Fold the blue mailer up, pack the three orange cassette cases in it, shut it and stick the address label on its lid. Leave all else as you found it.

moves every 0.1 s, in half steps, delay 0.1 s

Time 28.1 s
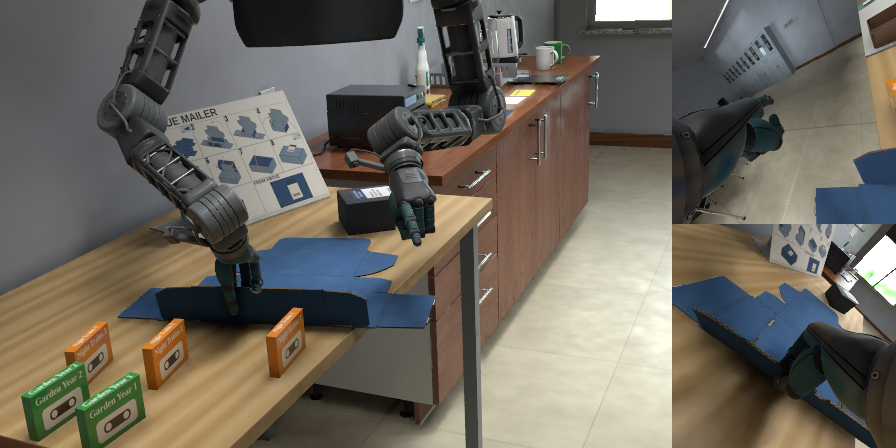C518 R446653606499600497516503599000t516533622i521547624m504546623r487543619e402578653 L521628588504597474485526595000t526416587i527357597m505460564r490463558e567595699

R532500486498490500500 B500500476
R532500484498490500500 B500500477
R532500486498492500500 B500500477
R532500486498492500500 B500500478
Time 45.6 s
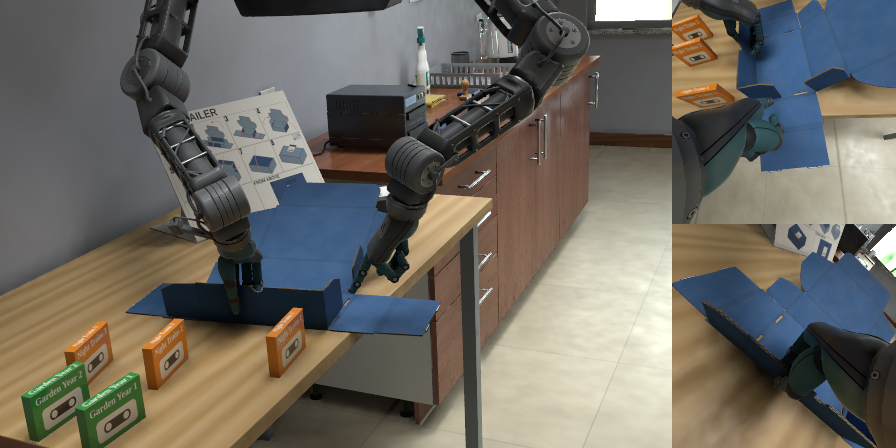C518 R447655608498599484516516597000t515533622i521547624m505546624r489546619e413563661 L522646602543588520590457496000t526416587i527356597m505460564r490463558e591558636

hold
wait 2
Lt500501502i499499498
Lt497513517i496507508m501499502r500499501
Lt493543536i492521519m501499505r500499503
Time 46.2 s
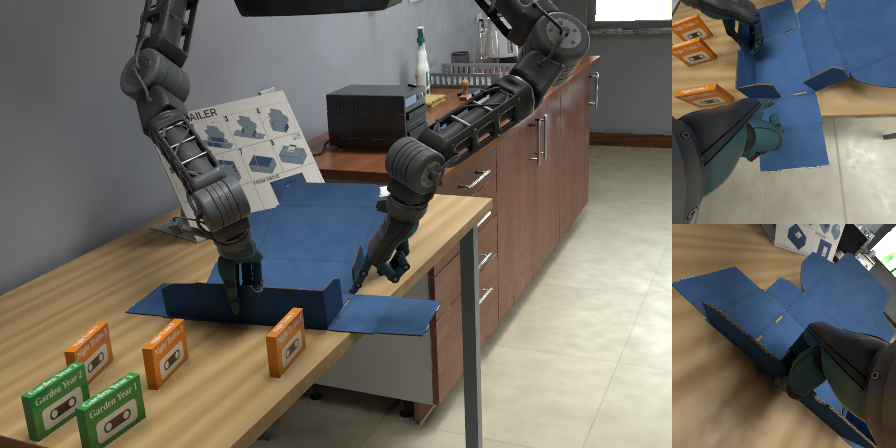C518 R447655608498599484516516597000t515533622i521547624m505546624r489546619e413563661 L522646603543588520590457496000t526417588i526357598m505460564r490463558e591558636

Lt491572536i491530522m501497509r500499504
Lt492581520i493529518m500498507r500499505
Li496519509m500498505r500498504
Lt497532496m500499503r500498504
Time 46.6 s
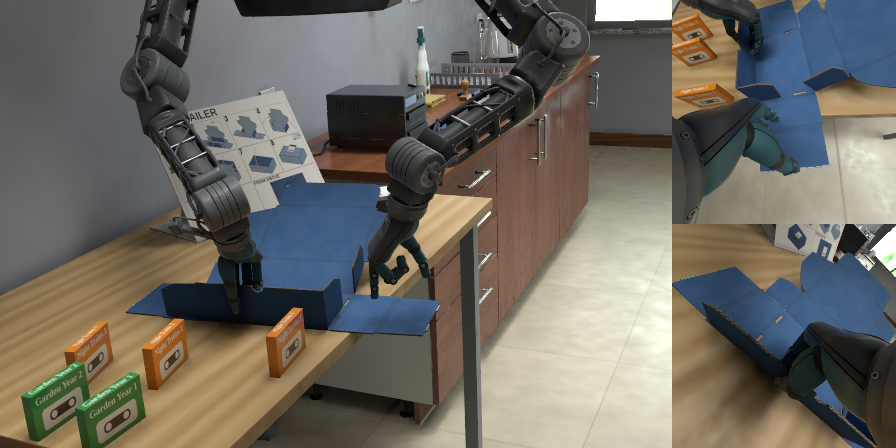C518 R447655608498599484516516597000t515533622i521547624m505546624r489546619e413563661 L522646603543588520590457496054t517492627i516389622m506458572r490461563e591558636

Li499503501
hold
hold
hold
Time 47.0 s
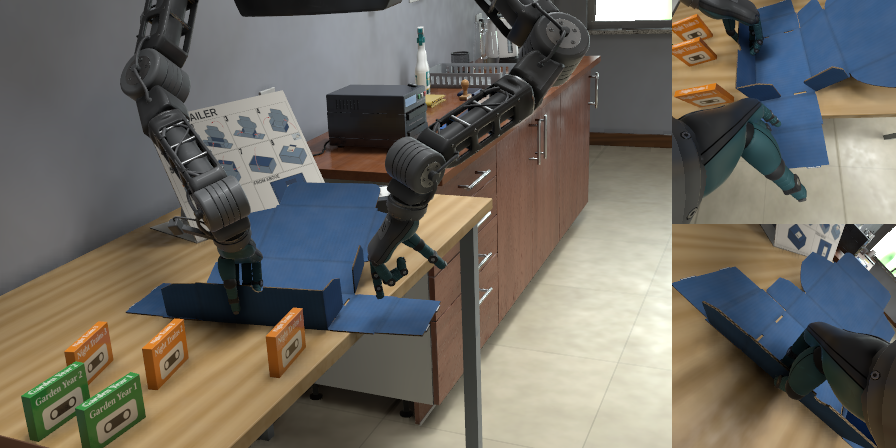C518 R447655608498599484516516597000t515533622i521547624m505546624r489546619e413563661 L522646602543588520590457496072t515512623i515394624m506457574r490460566e591558636

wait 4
R501506506498500500500 L514498485500476526500t500490502i500511502
R501502508494500501500 L527494467499452553500
R503500508494498503500 L542492458498442561500t500492501
R501496506494498503500 L536492459497440563500t500496500i500505500
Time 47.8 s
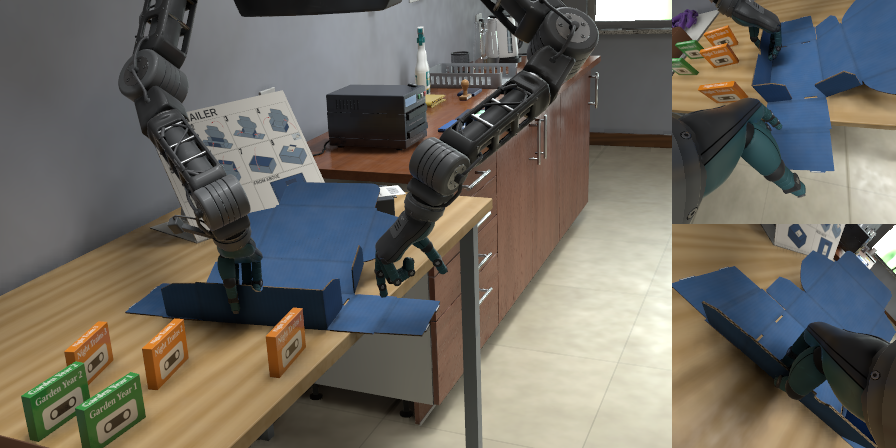C518 R447654608498598483516518597000t515533622i521547625m505546624r489546619e411564662 L524645600522594526596474512060t515505625i515403625m506457574r490460566e597556641

R498492502494500503500 L536496459497440563500t500497500
R501492504492500501500 L536498459497440563500t500496500
R501492504492498501500 L534500462497440563500t500496500i500504500r500500499
R499492504494498503500 L535502466497438563500t500487501i500513501m500500497r500500497
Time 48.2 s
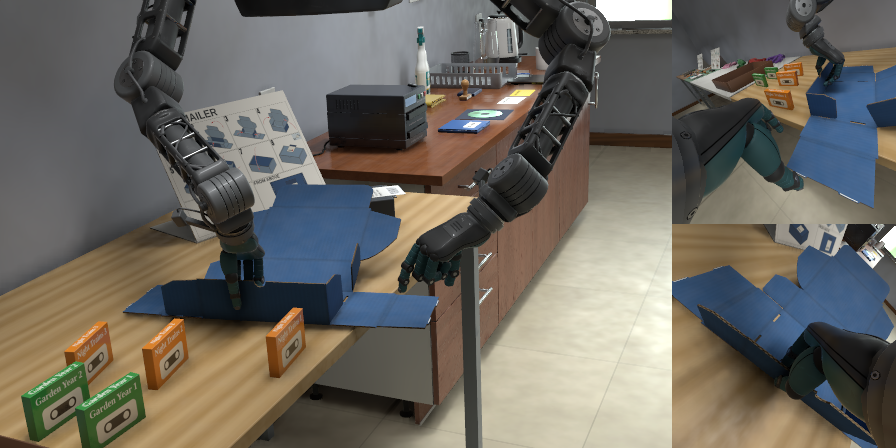C518 R447653609496597478516522596000t515534622i521547624m505547624r489546619e407565665 L529644590460589520579523557052t515499625i515408625m506457574r490460566e602561661

R500492502494500503500 L535504468497438563500t500497500i500504500m500499500r500500499
R500492502494500501500 L533508468496442562500t500502500i500496500m500500501r500500501
R501490504490500504500 L524518474497450553500t500506499m500500502e402560531
R501484506487500504500 L511528482499460543500e400552507
